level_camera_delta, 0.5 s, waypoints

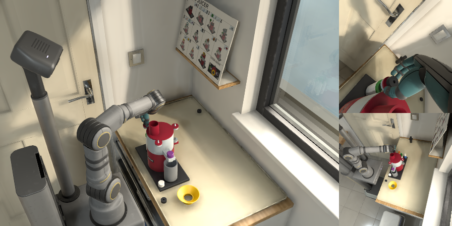R -111 941 1124, 0 100 -1, -39 1 92, 28, tips 13 19 104, 18 60 105, 3 60 105. Base. Camera 1177, 0 62 78, 100 0 0

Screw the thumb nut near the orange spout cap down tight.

R502500500501368501501t500500500i500500500m499500500 B500500500
